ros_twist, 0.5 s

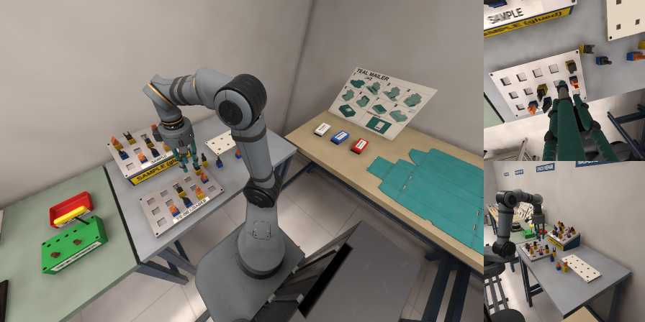R 459 18 149, 1 1 -100, 48 -88 0, 39. Base. Camera 0 119 652, 51 -42 -75, -64 -77 0

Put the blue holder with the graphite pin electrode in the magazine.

twist: {linear: {x: 0.044, y: -0.232, z: -0.041}, angular: {x: -0.02, y: 0.00, z: -0.13}}
gripper: {position: 0.042}
cmd_vel: {linear: {x: 0.000, y: 0.000}, angular: {z: 0.000}}
